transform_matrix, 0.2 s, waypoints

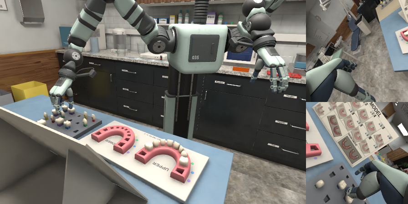R 272 -610 101, 0 1 -100, 86 -52 0, 26, tips 13 13 104, 12 66 105, 5 37 62, -8 34 55. L 472 45 230, 0 0 -100, -100 0 0, 81, tips 13 10 103, 18 -89 104, 3 -89 105, -11 -90 102. Base. Camera 933 -408 395, -90 19 -39, 20 98 2
right matrix: 0.516 0.857 0.005 0.272 0.857 -0.516 0.005 -0.610 0.007 0.001 -1.000 0.101; gripper: 0.026; thumb: 0.013 0.013 0.104; index: 0.012 0.066 0.105; middle: 0.005 0.037 0.062; ring: -0.008 0.034 0.055
left matrix: 0.000 -1.000 -0.002 0.472 -1.000 0.000 0.001 0.045 -0.001 0.002 -1.000 0.230; gripper: 0.081; thumb: 0.013 0.010 0.103; index: 0.018 -0.089 0.104; middle: 0.003 -0.089 0.105; ring: -0.011 -0.090 0.102
base: 0.000 0.000 0.000

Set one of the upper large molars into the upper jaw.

right matrix: 0.609 0.793 0.004 0.247 0.793 -0.609 0.006 -0.640 0.007 0.000 -1.000 0.094; thumb: 0.013 0.012 0.104
left matrix: 0.000 -1.000 -0.003 0.472 -1.000 0.000 0.001 0.045 -0.001 0.003 -1.000 0.230
